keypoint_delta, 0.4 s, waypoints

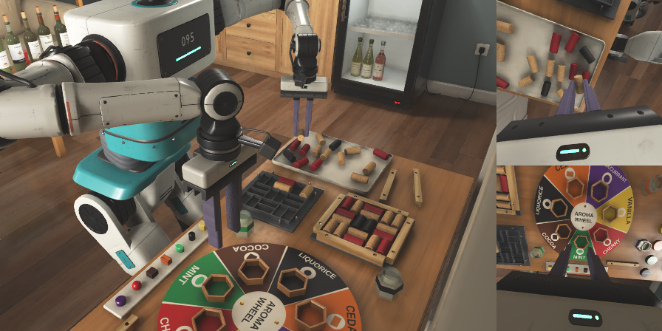R -46 501 552, 0 100 0, -59 0 -81, 40. L 152 605 1106, 1 100 1, -99 1 12, 20. Base. Camera 668, -1 55 84, 100 1 0

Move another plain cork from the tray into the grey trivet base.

R500500500 L457498387508500480492500513 B500500500
